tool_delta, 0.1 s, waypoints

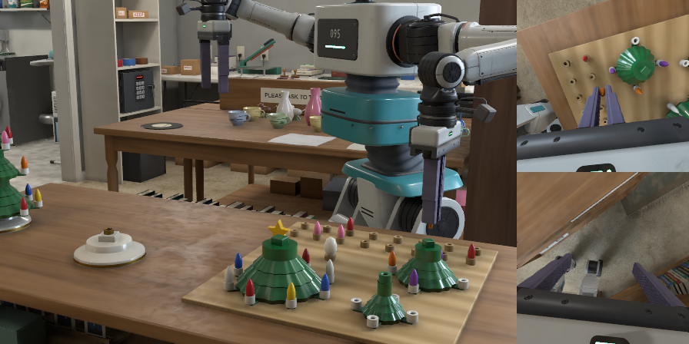R -114 171 1728, 0 100 0, -38 0 93, 128. L 311 346 1143, 0 100 1, -55 0 -84, 12. Base. Camera 1203, 0 23 97, 100 0 0

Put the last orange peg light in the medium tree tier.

R500500500 L542537498499501500497 B500500500
